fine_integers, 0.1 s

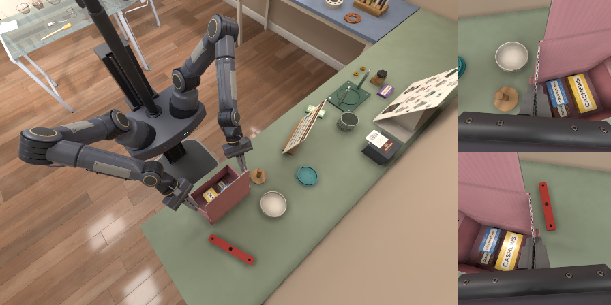R 567 -145 194, 59 18 -79, 29 -96 0, 3. L 570 107 194, 58 -20 -79, -33 -94 0, 3. Base. Camera 835 -146 1028, -38 27 -88, 66 75 -5
56665,-14537,19417,-28479,-4273,-9868,250,56981,10739,19362,28282,-4752,9785,250,0,0,0

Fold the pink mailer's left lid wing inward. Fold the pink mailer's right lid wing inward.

56502,-13528,19438,-29220,-1930,-10108,318,56742,9669,19292,29060,-2435,10041,316,0,-1,-2
